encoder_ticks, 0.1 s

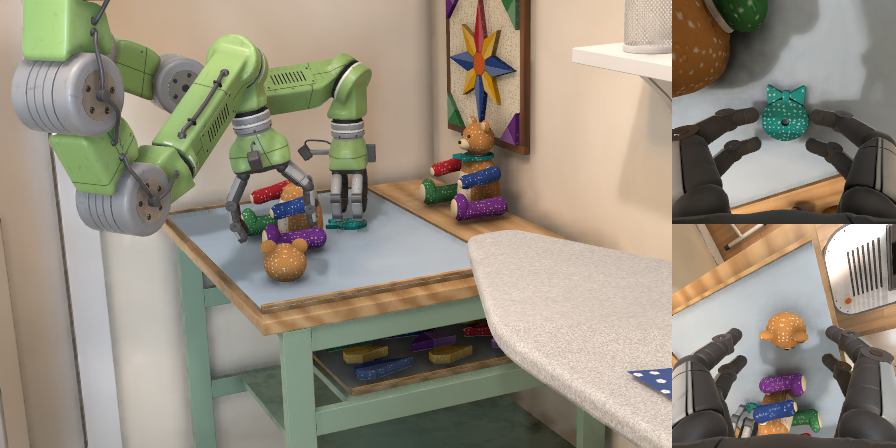R joints -38 -11 27 107 104 157 -13, 382 -6 104, 17 -4 -98, -92 35 -17, 94, tips 18 -55 147, 18 55 147, -18 55 147, -18 -55 147. L joints 3 20 32 40 143 113 22, 599 224 25, -1 0 -100, 48 88 0, 50, tips 18 33 132, 18 -33 132, -18 -33 132, -18 33 132. Torso joints 728. Base. Camera -137 -1600 577, 35 90 -28, 93 -37 -4
1616,1924,2356,3261,3228,3829,1897,94,18,-55,147,18,55,147,-18,55,147,-18,-55,147,2080,2277,2412,2506,3672,3337,2293,50,18,33,132,18,-33,132,-18,-33,132,-18,33,132,728,0,0,2048

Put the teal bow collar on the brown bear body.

1615,1924,2356,3261,3228,3829,1898,94,18,-55,147,18,55,147,-18,55,147,-18,-55,147,2082,2289,2380,2500,3695,3298,2309,50,18,33,132,18,-33,132,-18,-33,132,-18,33,132,728,0,0,2048
